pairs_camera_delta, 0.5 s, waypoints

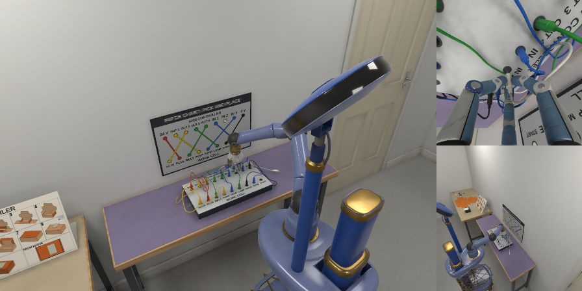R 108 131 1683, 8 65 76, -46 -65 61, 9, tips 0 -13 146, 11 6 146, -10 5 146. Base. Camera 1157, -6 -82 -57

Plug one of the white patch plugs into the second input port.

position x=-1 y=+1 z=-2 grip=-9 thumb thumb_x=+0 thumb_y=+5 thumb_z=-2 index index_x=-6 index_y=-4 index_z=-3 middle middle_x=+7 middle_y=-4 middle_z=-3 | base forward=+0 left=-1 turn_left=+0.0
